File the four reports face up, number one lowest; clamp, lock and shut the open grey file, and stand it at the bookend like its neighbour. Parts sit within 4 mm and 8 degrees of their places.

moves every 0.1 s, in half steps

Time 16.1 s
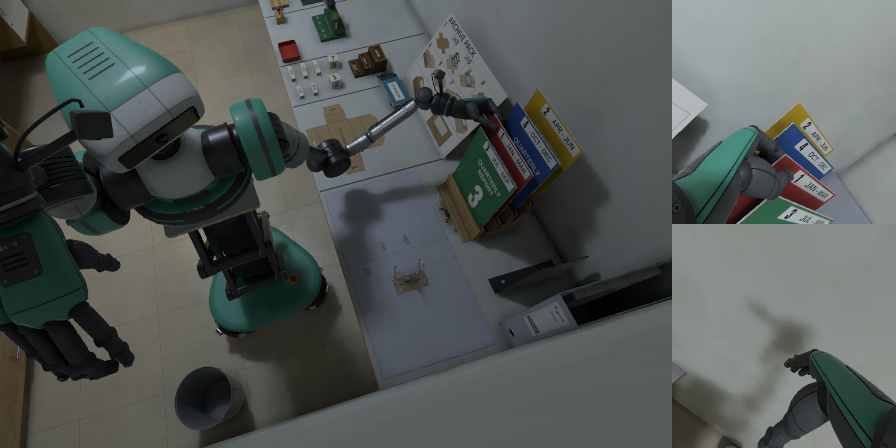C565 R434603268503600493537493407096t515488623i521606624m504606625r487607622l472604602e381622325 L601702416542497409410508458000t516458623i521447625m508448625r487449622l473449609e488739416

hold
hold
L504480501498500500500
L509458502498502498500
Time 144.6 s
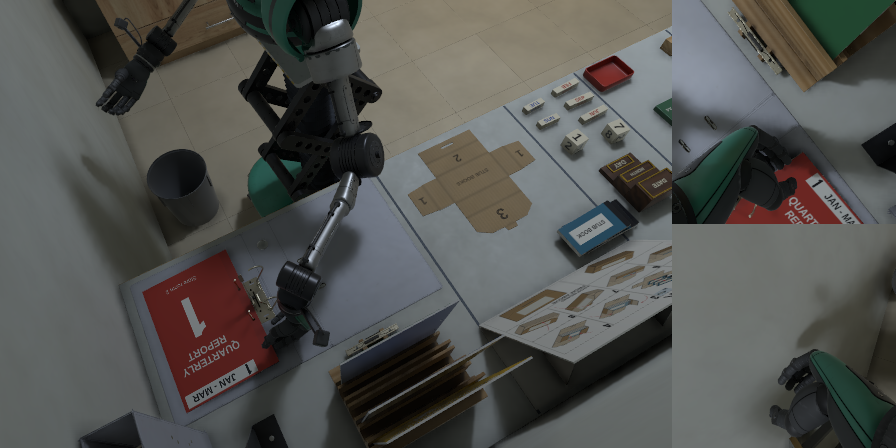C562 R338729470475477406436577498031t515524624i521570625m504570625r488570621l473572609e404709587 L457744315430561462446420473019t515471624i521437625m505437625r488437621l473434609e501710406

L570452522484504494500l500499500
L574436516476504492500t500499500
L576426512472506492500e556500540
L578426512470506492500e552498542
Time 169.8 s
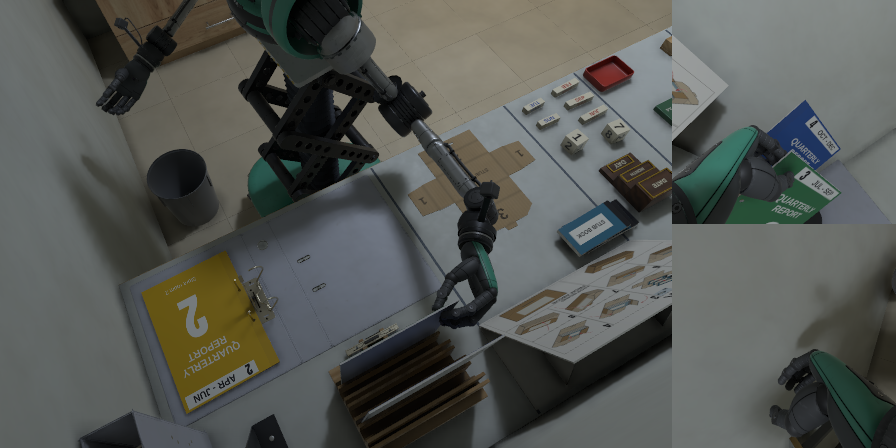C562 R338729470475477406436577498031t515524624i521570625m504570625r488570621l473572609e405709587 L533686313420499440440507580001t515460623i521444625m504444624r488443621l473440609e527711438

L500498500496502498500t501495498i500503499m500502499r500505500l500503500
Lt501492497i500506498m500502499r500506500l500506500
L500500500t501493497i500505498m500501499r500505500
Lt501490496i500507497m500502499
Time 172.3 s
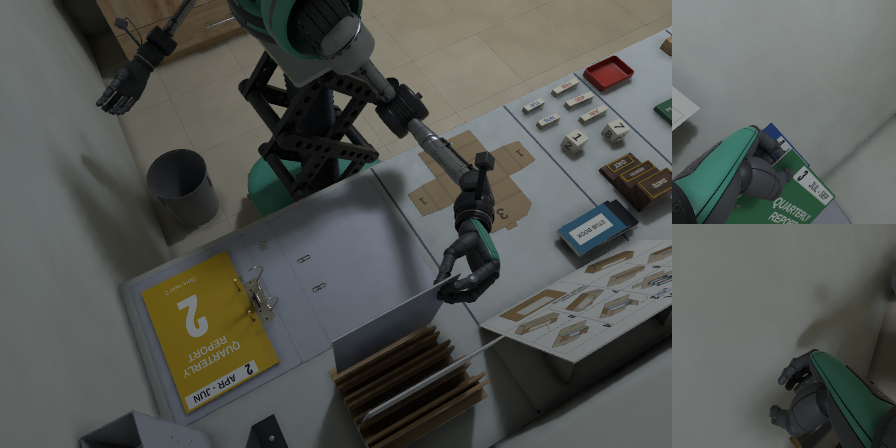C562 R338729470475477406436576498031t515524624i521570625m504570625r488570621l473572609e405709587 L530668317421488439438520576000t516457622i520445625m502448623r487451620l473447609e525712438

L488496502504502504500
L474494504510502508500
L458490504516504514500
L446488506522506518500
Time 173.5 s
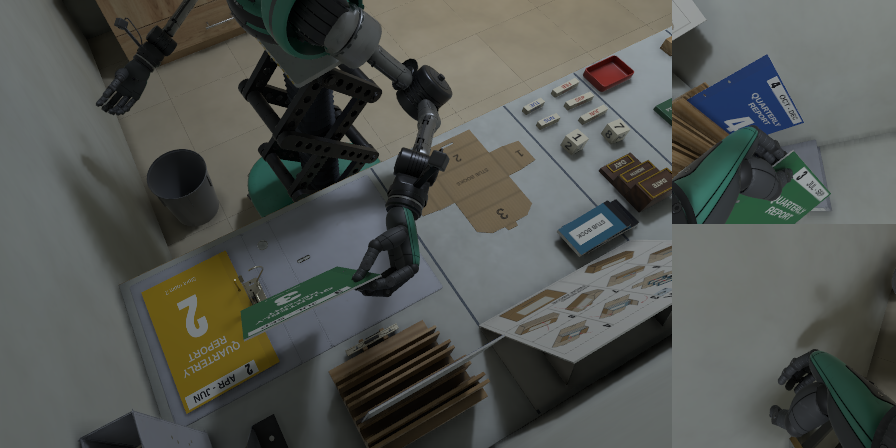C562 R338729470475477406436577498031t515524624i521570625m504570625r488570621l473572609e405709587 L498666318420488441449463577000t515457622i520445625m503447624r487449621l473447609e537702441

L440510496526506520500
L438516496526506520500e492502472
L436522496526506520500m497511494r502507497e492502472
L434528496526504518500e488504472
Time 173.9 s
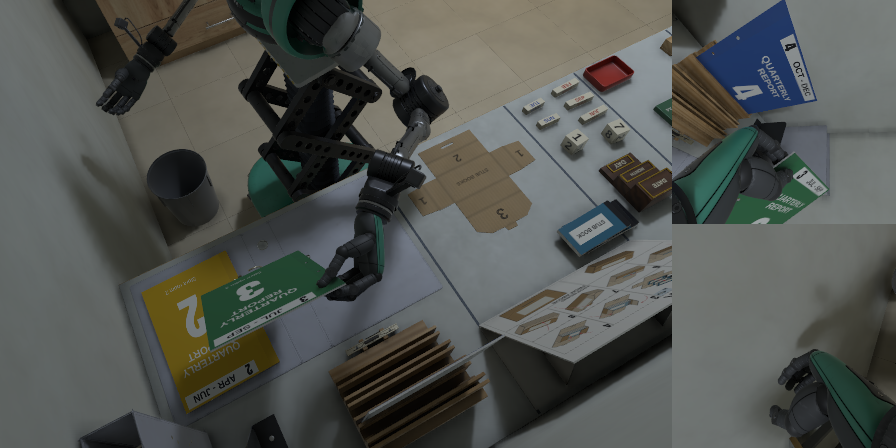C562 R338729470475477406436577498031t515524624i521570625m504570625r488570621l473572609e405709587 L485670317419488442458442570000t515458622i520446625m505447624r487449622l473447609e535703435

L432534496526506518500
L430540498526506518500i499528484m501512493
L430550498526506516500
L432556496528506516500
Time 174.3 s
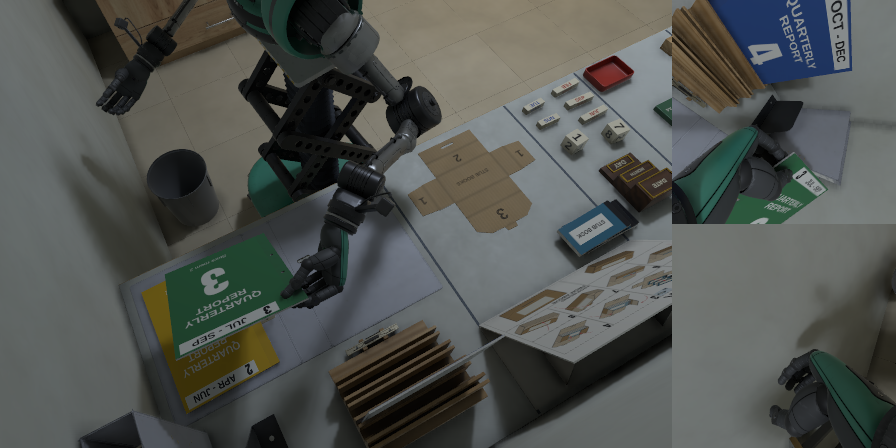C562 R338729470475477406436577498031t515524624i521570625m504570625r488570621l473572609e405709587 L470680316419489443469425559000t515458622i520446625m502447624r488449622l473447609e531705429

L438564496528506516500e486504478
L442568494528506516500
L450576494526506516500
L454578492526506516500
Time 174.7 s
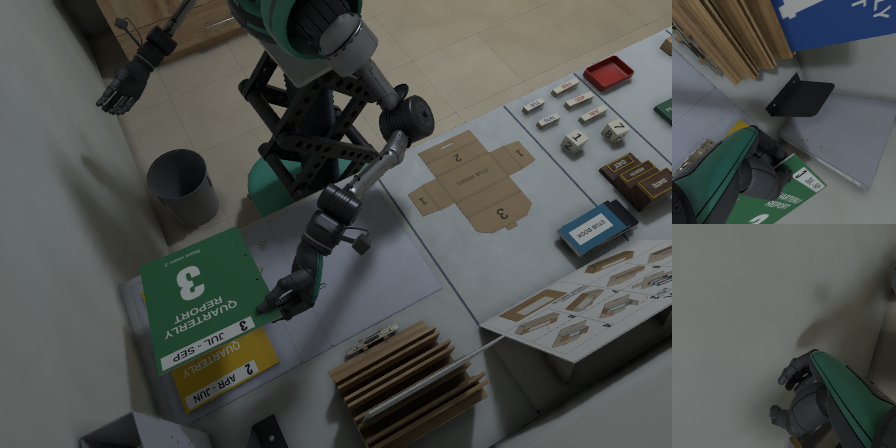C562 R338729470475477406436577498031t515524624i521570625m504570625r488570621l473572609e404709587 L458696315418491444480412544000t514458622i520446625m502447624r488448622l473447609e527707425

L460582490526506516500e482506486
L466582488526506516500
L472584488526506516500
L474586486526506516500
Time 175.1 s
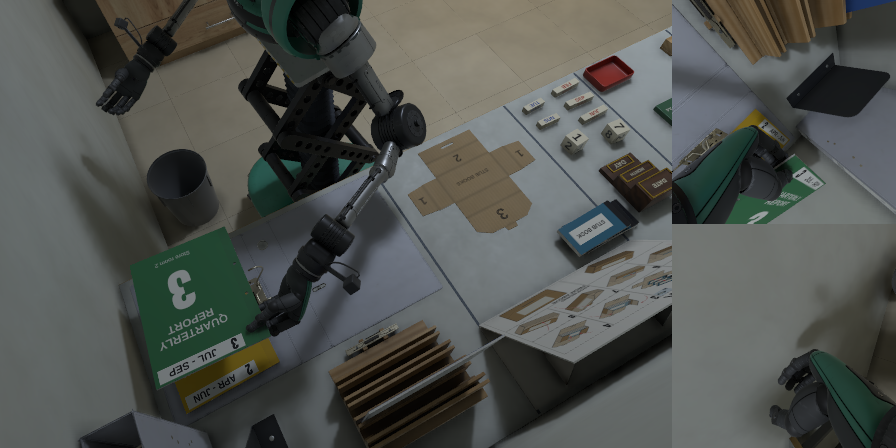C562 R338729470475477406436577498031t515524624i521570625m504570625r488570621l473572609e405709587 L451714312416491446493404527000t514458622i520446624m502447624r488448622l473447609e522709422

L476586486526504516500
L480584486524504514500m503513493r501509495
L486570488520504512500
L490550492514504508500e484502484
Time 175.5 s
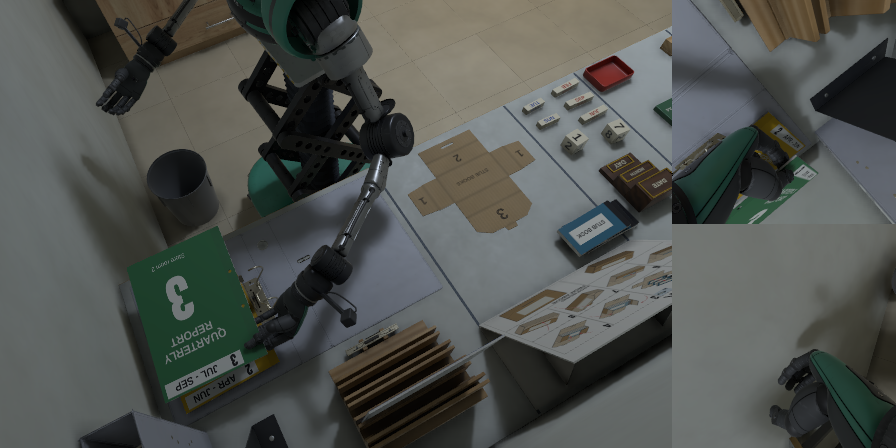C562 R338729470475477406436577498031t515524624i521570625m504570625r488570621l473572609e405709587 L447730309415492447503401511000t516459623i520447624m508447624r488451620l473447609e516711418

L496526496508502504500t505457471m497510495r501504498
hold
L500498500t506457471i499525485r502509496
Lm499512493l501503499
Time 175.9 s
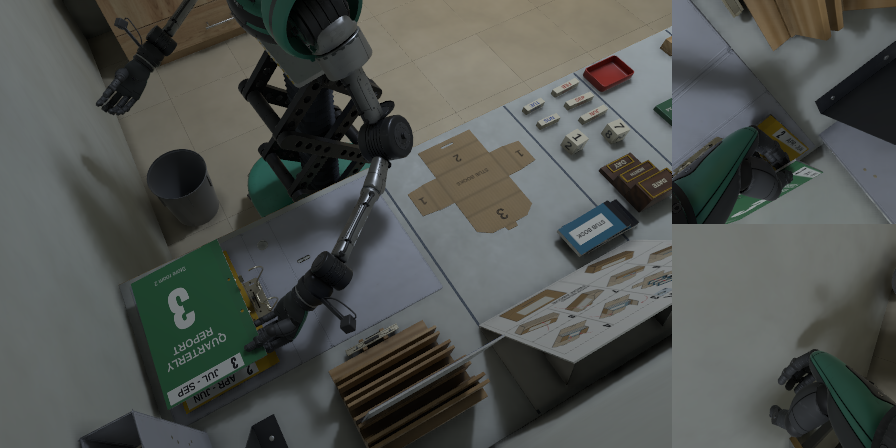C562 R338729470475477406436576498031t515524624i521570625m504570625r488570621l473572609e405709587 L447733309415492448503400509000t514459623i520448624m505447624r487447622l473447609e515711417

hold
hold
L500496500
Lt507457471l500501500
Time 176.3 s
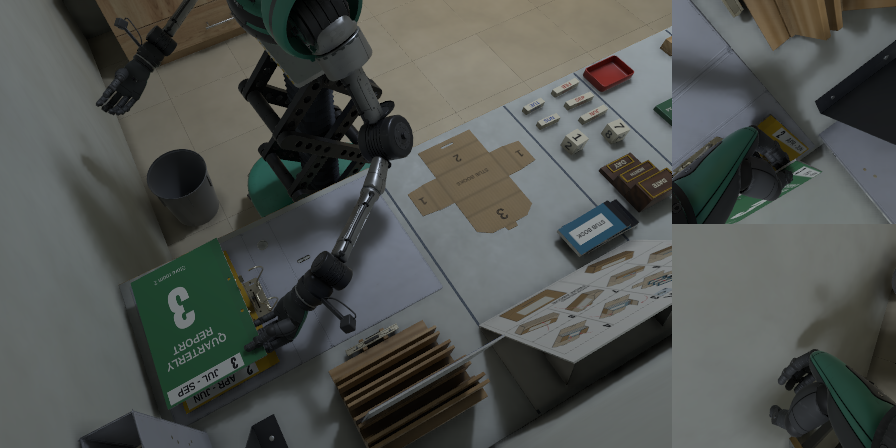C562 R338729470475477406436577498031t515524624i521570625m504570625r488570621l473572609e405709587 L447732309415492448503400509000t514459623i520448624m505447624r488447622l473449609e515711417

hold
hold
L504504502502500504500l500499500
L508512504504500508500
L512522506504498510500
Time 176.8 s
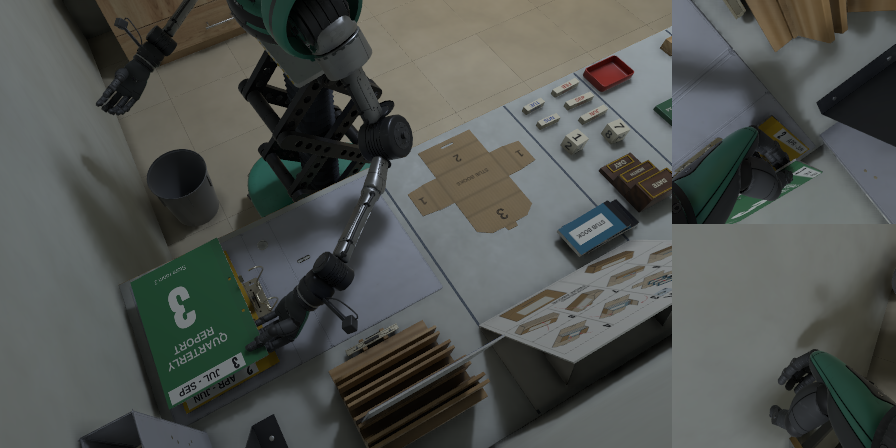C562 R338729470475477406436577498031t515524624i521570625m504570625r488570621l473572609e405709587 L448734309415491447505400508000t514459623i520448624m505447624r488447622l473448609e515712418

L514526508504498512500t508457471r501509495l500502499
L510524506
L504518504502500504500
L500512504
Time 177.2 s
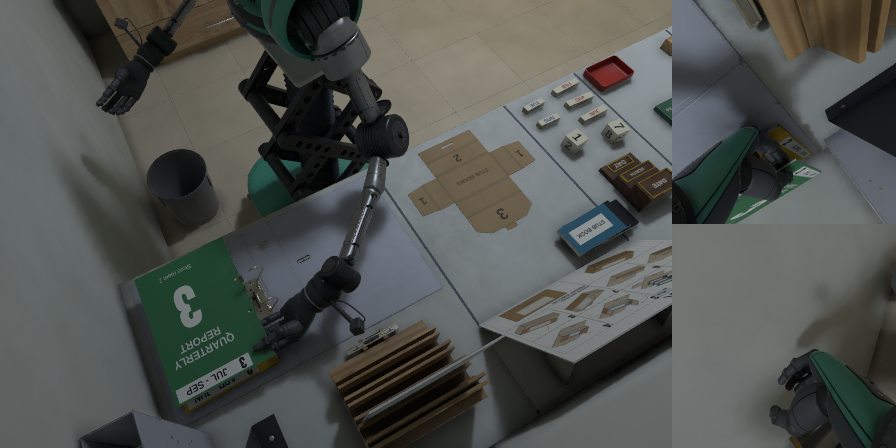C562 R338729470475477406436577498031t515524624i521570625m504570625r488570621l473572609e405709587 L450738310416488447510401507000t514459623i520448624m505447624r487447621l473449609e513714420

L500510504
L498508504504500500500
L498508504506500496500
L498510500506502490500
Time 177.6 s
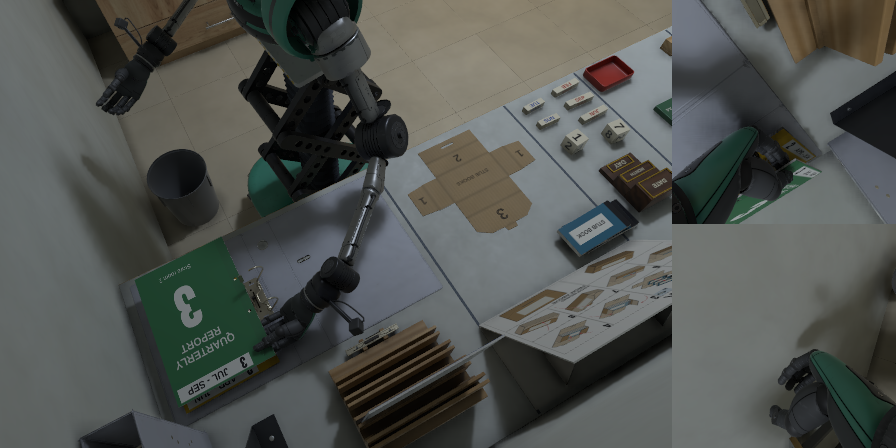C562 R338729470475477406436577498031t515524624i521570625m504570625r488570621l473572609e405709587 L449741311416490446509401505000t514459623i520448624m505447624r487448621l473449609e513714420

L498510498508502486500
L500508496508500486500
L500508498506500488500
L502506500504500494500
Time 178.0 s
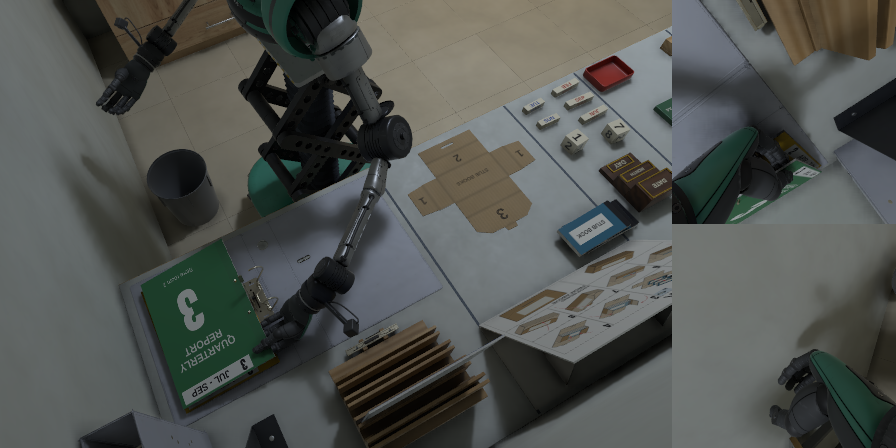C562 R338729470475477406436577498031t515524624i521570625m504570625r488570621l473572609e405709587 L449742310416501446499400500000t514459623i520448624m505447624r487448621l473449608e515711417

L502506500
hold
L500504500
L500504500500502500500
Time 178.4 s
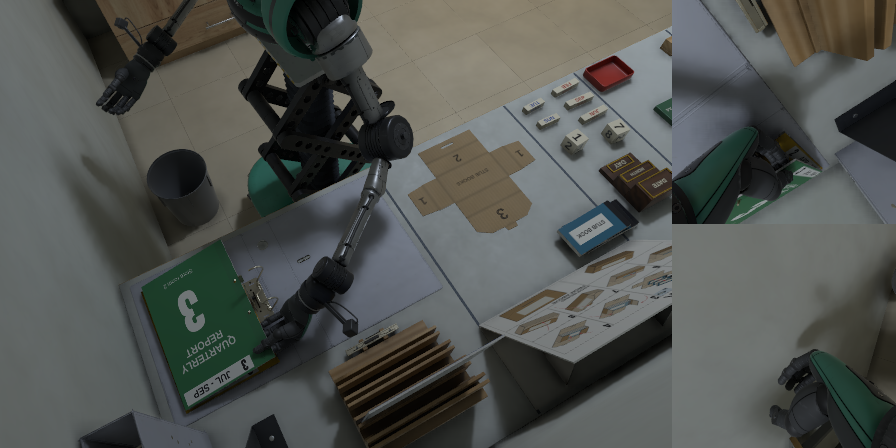C562 R338729470475477406436577498031t515524624i521570625m504570625r488570621l473572609e405709587 L449743310416503446497400499000t514459623i520448624m505447624r487448621l473449608e515711416

L500502500504504496500t509457471i499524486l500499500
L500500500508506490500
L500498500514508480500
L502494498516510472500t506466481i499519490m499509495r501506497l500501500
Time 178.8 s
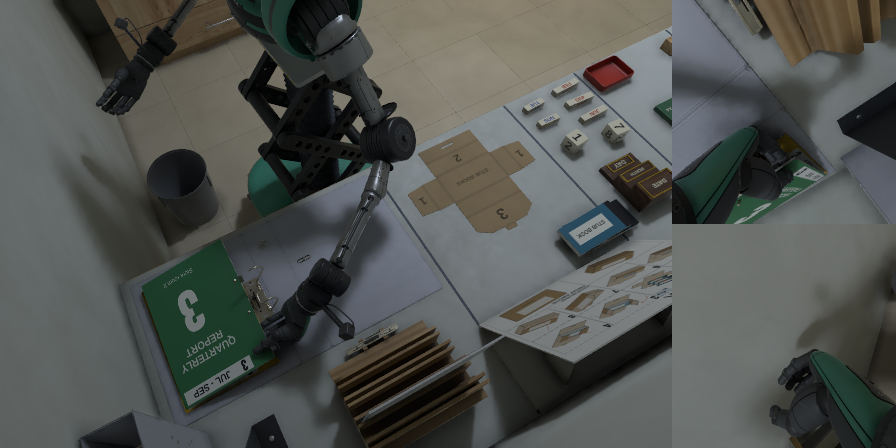C562 R338729470475477406436577498031t515524624i521570625m504570625r488570621l473572609e405709587 L449743310415513450488401493000t515459623i521448624m505447624r487448621l473448609e516708412

L504492500518508470500t502487495i499507497m500503498r501502499l500501500
L504494500518506470500t500501500i500499500m500499500r500499500l500501500
L504496500520504468500t500501500i500499500m501499500r500499500l500499500e498454452
L506498502520502468500t500501500i500498500m501498500r500498500l500498500
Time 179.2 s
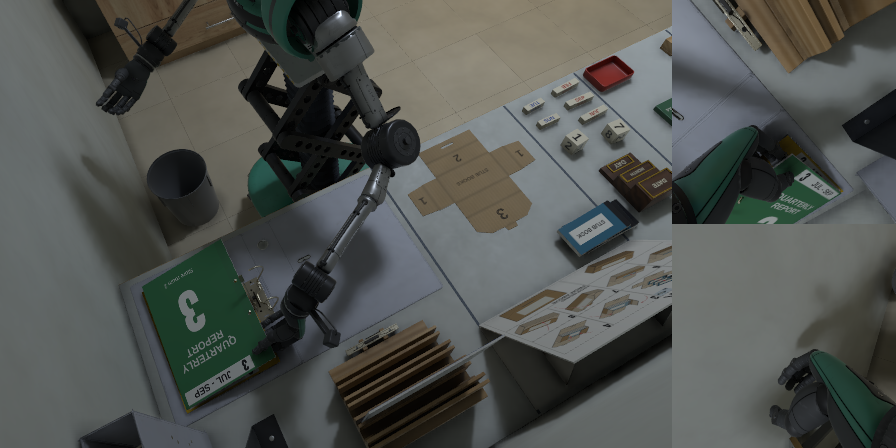C562 R338729470475477406436577498031t515524624i521570625m504570625r488570621l473572609e405709587 L449743311419539457466408482001t514462624i520446624m505446624r487447621l472447609e517699403

L512498506518502468500t500501499i500497500m501497500r500497500l500498499
L520498510516502470500t500504499i500494500m500494500r500493500l500494500
L534496516512500478500t501511500i500488501m499488501r500487500l501484499
L548492524504500488500t501505500i500495501m499495501r500494500l501491499
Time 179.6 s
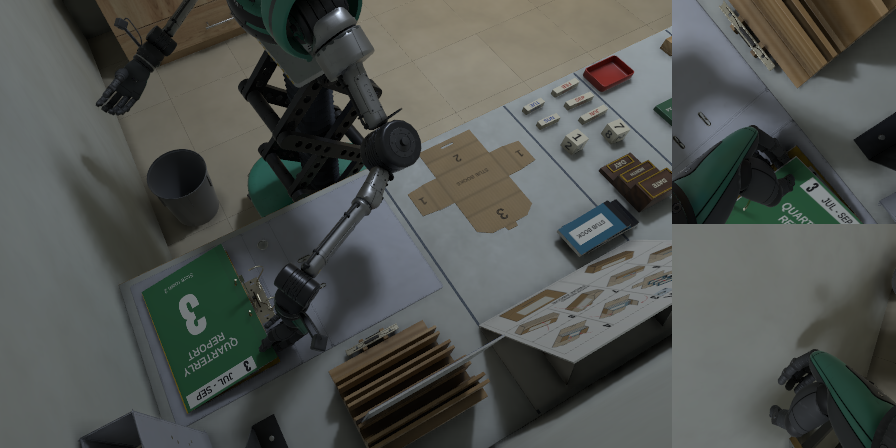C562 R338729470475477406436577498031t515524624i521570625m504570625r488570621l473572609e405709587 L454744313429559462447420472013t514467623i520440624m506440624r487439621l472439609e516692397

L564474524492502492500t501504501i501495501m499496501r500496500l501493500
L574456520480506494500i501500500l501500500
L580444514470508492500t500499500m499499500l500500501
L582438510466506492500t500499500l500501500
